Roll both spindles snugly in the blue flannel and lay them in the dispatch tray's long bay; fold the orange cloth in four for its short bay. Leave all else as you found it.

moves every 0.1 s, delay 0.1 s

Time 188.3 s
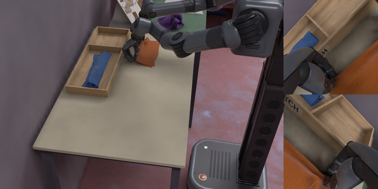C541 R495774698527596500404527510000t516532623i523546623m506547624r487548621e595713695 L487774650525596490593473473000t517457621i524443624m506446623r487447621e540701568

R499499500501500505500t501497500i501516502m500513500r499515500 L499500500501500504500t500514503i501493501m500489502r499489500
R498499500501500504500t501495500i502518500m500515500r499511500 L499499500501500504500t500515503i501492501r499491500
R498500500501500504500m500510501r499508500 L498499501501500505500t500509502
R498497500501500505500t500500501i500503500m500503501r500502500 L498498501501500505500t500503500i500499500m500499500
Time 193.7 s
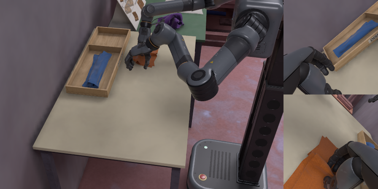C541 R502777668494600497482496402019t518534621i525568623m506571623r485570621e592711695 L493735578497600501598503479045t517484624i526422625m506422625r485422621e549689485

R500506500499500500500i500494499m500496500r500496500
R500505500t500504499i500495499m500496500r500496500
R501505500t501504500i500496500m500497500
R501505499499500500500i500496500m500497500r500498500
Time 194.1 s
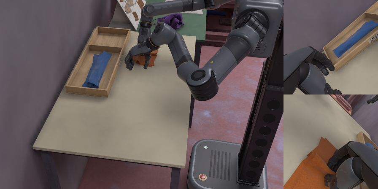C541 R502777667493600496482495402011t518537620i525563623m506566623r486564621e592711695 L493735578497600501598503479045t517484624i526422625m506422625r485422621e549689485

R500505498t501505499i500495500m500497500r500498500
R500505497t500506498i500495499m500497499r500497500
R500505497499500499500i500495499m500497499r500497500
R500505497t500506498i500495499r500497500
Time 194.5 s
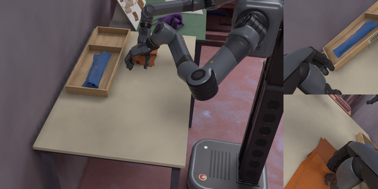C541 R502777667493600495482494402006t518539621i525560623m506562623r486561621e592712694 L493735578497600501598503479045t517484624i526422625m506422625r485422621e548689485

R500505498499500500500t501505499m500498500
R501504499t501505499
Rm500498500r500499500
R501503499t501506499i500497500r500499500
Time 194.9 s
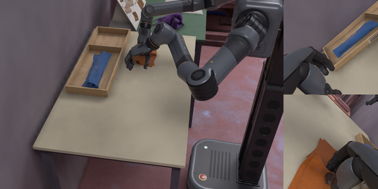C541 R502777666493600493482492402002t517540620i524557623m506561623r486559621e592712694 L493735578497600501598503479045t517484624i526422625m506422625r485422621e548689485

Rm500497500r500498500
Rt501506498i500496499
Rt501507498i500495499m500496500r500498500
Rm500496499r500498500
Rt501508498
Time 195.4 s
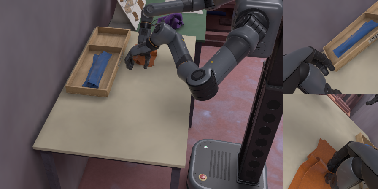C541 R502776666493600493482492402001t517540621i524557623m506559624r487556621e592712694 L493735578497600501598503479045t517484624i526422625m506422625r485422621e548689485

Rt501509497i500495498r500498500
Rm500496498
Ri500494498
hold
R500503500
R500502500
R501501500
R501501500
R500500500m500496499
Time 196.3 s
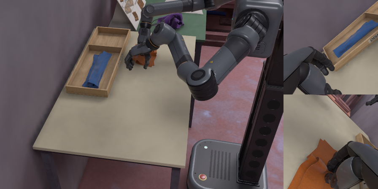C541 R502776666493600493482492402001t517541621i524557624m506559624r487555621e592712694 L493735578497600501598503479045t517484624i526422625m506422625r485422621e549689485

hold
R500499500
R501496500t501509497
R501491500
R500483500498500500500r500499499
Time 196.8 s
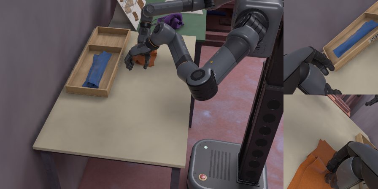C541 R502776666493600493482492402000t517541621i524557624m506559624r487555621e592712694 L493735578497600501598503479045t517484624i526422625m506422625r485422621e549689485

R500478500497500501500m500496498
R500485501r500499500
R501495500
hold
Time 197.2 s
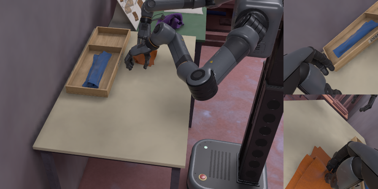C541 R502768666492599491482490402000t517541622i524557624m506559624r487554621e593710696 L493735578497600501598503479045t517484624i526422625m506422625r485422621e548689485

hold
R498481500500507500500
R497462500500514500500
R498455500500516500500e514487516
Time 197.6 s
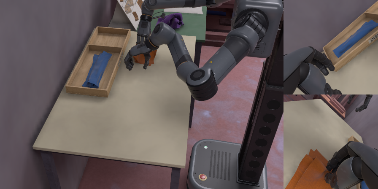C541 R501763666492599491475490404000t517541622i524557624m506559624r487553621e594710697 L493735578497600501598503479045t517484624i526422625m506422625r485422621e549689485

R498456500499516500500e512486515
R496458501499516500500
R494462502499516500500
R491472505499516501500
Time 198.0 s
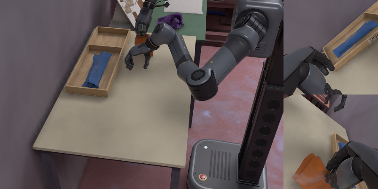C541 R500744666490599493452489413000t517541622i524557624m506559624r487553621e600704704 L493735578497600501598503479045t517484624i526422625m506422625r485422621e548689485

R489482509499517502500
R486491512498518502500
R483496515498518503500
R482499515498518503500
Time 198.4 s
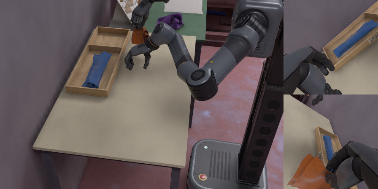C541 R494737671486599494432486428000t517541622i524557624m506559624r487553621e602702705 L493735578497600501598503479045t517484624i526422625m506422625r485422621e548689485

R483499515498518503500
R483499514498518503500
R483498514498517503500
R483498515498517503500
